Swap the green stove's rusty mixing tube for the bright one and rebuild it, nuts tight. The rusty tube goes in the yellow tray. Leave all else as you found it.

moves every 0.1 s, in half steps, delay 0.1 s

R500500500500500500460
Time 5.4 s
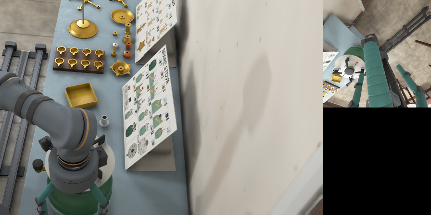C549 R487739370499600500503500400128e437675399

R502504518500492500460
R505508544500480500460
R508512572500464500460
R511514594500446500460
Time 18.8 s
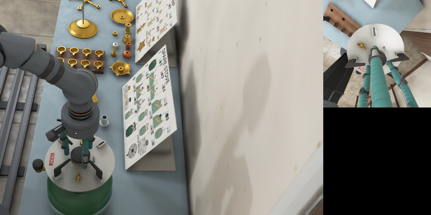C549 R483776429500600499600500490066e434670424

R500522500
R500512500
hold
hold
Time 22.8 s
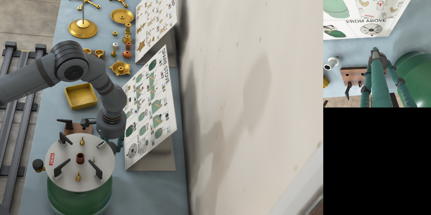C549 R503835473500600500571500429055e472712460

R500534500
R500528500
R500522500
R500516500
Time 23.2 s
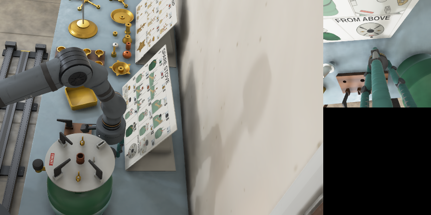C549 R503842473500600500570500429055e474717461

R498512500
R500506500
hold
hold
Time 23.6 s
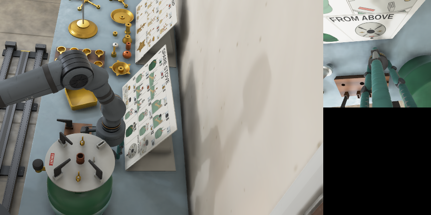C549 R503844474500600500570500429055e475719462

hold
R500500498
hold
hold
R500502500500500500511
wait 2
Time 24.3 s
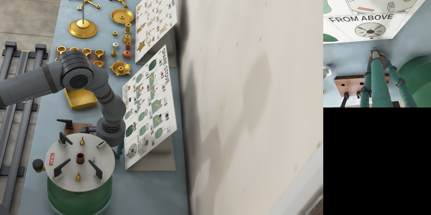C549 R503845473500600500570500429063e475719461

hold
R498486500
R498458500
R498428499500512500500
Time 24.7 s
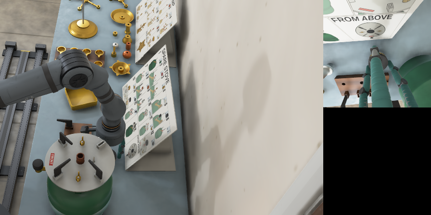C549 R503840474500600500570500429067e474716461

R498408499500532500500
R498400499500552502500
R498400499500570502500
R498406499500580502500
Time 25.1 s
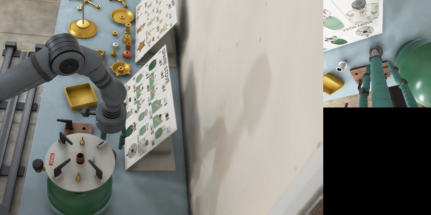C549 R503819473501600501539500408067e467699458

R497412497500584502500
R497420497499584504500
R497426497499582504500
R497428497500582502500
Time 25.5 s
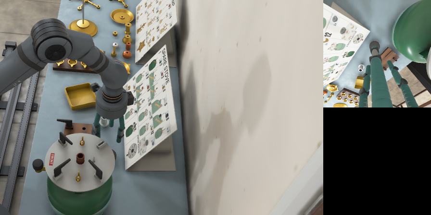C549 R503800472500600500477500403067e460688456

R495430495500582500500
R494432493499582502500
R494434491499580502500
R494434491500582502500
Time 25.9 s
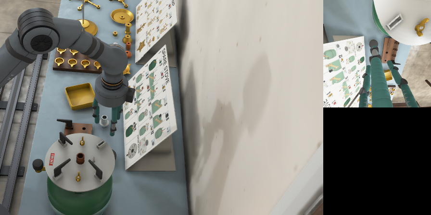C549 R501785471500600500424500435067e453680454

R491434490500582502500
R490432486500582502500
R488434485499580502500
R484436479499580502500
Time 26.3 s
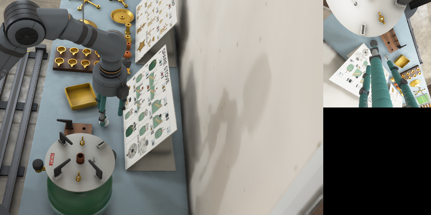C549 R499770468500600501400500493067e445674452

R480438470500582500500e464480478
R468448456500582500500
R458468439500580502500
R451488430501576504500
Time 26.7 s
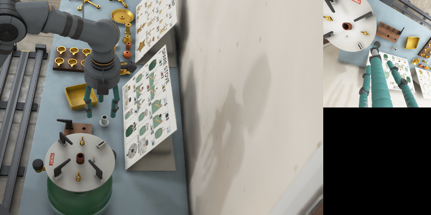C549 R492758458501600501415501553067e435669447

R448504426499572502500
R455522437499556502500
R472542464499532502500
R490542484499516502500
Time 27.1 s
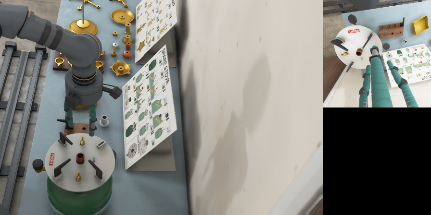C549 R483761446501600501443500582067e427667442

R499522496
hold
hold
hold
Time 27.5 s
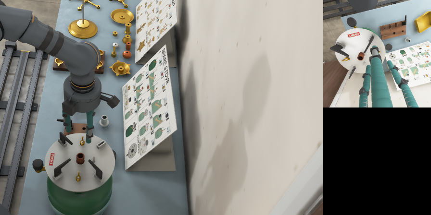C549 R483765445500600500447500585067e428667442

R500502502500500500460
hold
R500502500
hold
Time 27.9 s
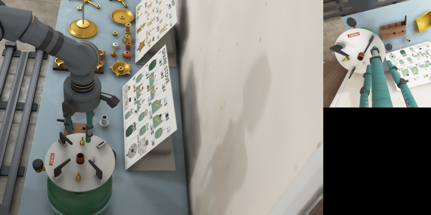C549 R483766445500600500447500585054e429667442

R502502500
R502506500
R500526500
R500548500
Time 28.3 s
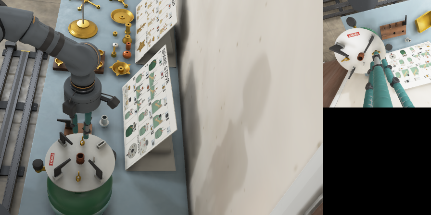C549 R483768445500600500447500585027e430667442

R502554500
R502548500
R500536500
R498526500
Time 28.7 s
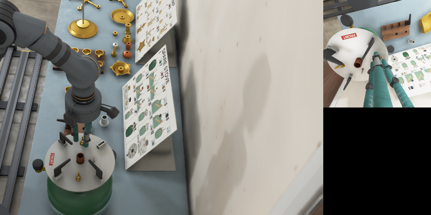C549 R483779445499600500447500584027e436669443

R500514500
R500504500
hold
hold
